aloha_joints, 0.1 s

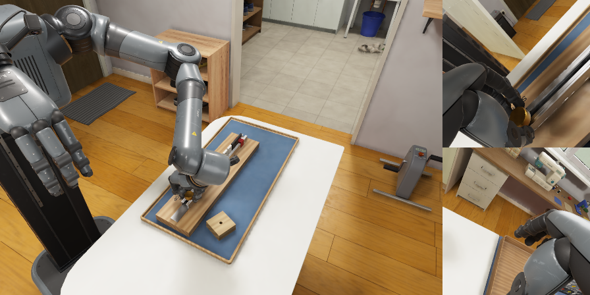R joints 94 63 -57 107 -102 93 -116, 503 -53 1236, 0 0 -100, 100 0 0, 96, tips 17 -13 122, 29 106 123, 6 107 125, -18 107 121. L joints 53 53 -64 92 100 -105 -132, 466 226 865, -1 -2 -100, 100 -1 -1, 24, tips 22 -27 123, 26 -70 125, 6 -64 124, -14 -43 57. Torso joints 699. Base. Camera 908 -149 1541, -49 58 -65, 76 65 0
[0.918, 0.922, -1.123, 1.611, 1.750, -1.827, -2.298, 0.25, 0.022, -0.027, 0.123, 0.026, -0.070, 0.125, 0.006, -0.064, 0.124, -0.014, -0.043, 0.057, 1.644, 1.102, -0.987, 1.876, -1.778, 1.615, -2.026, 1.00, 0.017, -0.013, 0.122, 0.029, 0.106, 0.123, 0.006, 0.107, 0.125, -0.018, 0.107, 0.121, 0.699, 0.000, 0.000, 0.000]

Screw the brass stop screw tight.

[0.915, 0.924, -1.123, 1.613, 1.746, -1.824, -2.296, 0.43, 0.019, -0.019, 0.123, 0.027, -0.077, 0.124, 0.006, -0.078, 0.124, -0.014, -0.042, 0.062, 1.645, 1.102, -0.987, 1.876, -1.778, 1.615, -2.026, 1.00, 0.017, -0.013, 0.122, 0.029, 0.106, 0.124, 0.006, 0.107, 0.125, -0.018, 0.107, 0.121, 0.699, 0.000, 0.000, 0.000]
